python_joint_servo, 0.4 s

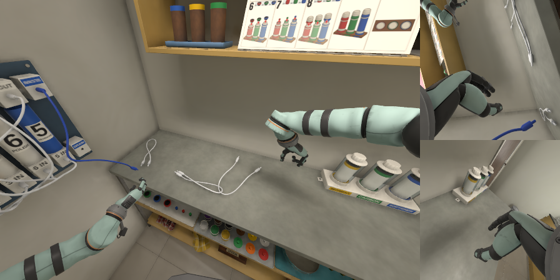R joints 103 45 -109 80 -124 115 -59, 528 -253 1094, 13 1 -99, -29 -96 -5, 32, tips 13 9 105, 13 70 105, 6 37 62. L joints -15 63 -26 117 -71 -42 82, 405 369 995, 86 43 -28, -51 74 -43, 26, tips 13 -20 104, 18 -58 105, 3 -59 105. Torso joints 363. Base. Head 8 36. Camera 93 13 1508, 79 11 -61, 14 -99 0
right.servo_j([1.789, 0.789, -1.911, 1.395, -2.160, 2.001, -1.037])
right.gripper.move(0.032)
right.move_thumb(0.013, 0.009, 0.105)
right.move_index(0.013, 0.070, 0.105)
right.move_middle(0.006, 0.037, 0.062)
left.servo_j([-0.258, 1.094, -0.459, 2.049, -1.233, -0.729, 1.430])
left.gripper.move(0.026)
left.move_thumb(0.013, -0.020, 0.104)
left.move_index(0.018, -0.058, 0.105)
left.move_middle(0.003, -0.059, 0.105)
torso.move(0.363)
base.move(0.000, 0.000, 0.000)
head.move(0.139, 0.627)

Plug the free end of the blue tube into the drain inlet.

right.servo_j([1.789, 0.790, -1.911, 1.396, -2.160, 2.001, -1.037])
right.gripper.move(0.033)
right.move_thumb(0.013, 0.008, 0.105)
right.move_index(0.013, 0.071, 0.105)
left.servo_j([-0.134, 1.142, -0.447, 1.778, -1.466, -0.642, 1.802])
left.move_index(0.018, -0.059, 0.105)
left.move_middle(0.003, -0.060, 0.105)
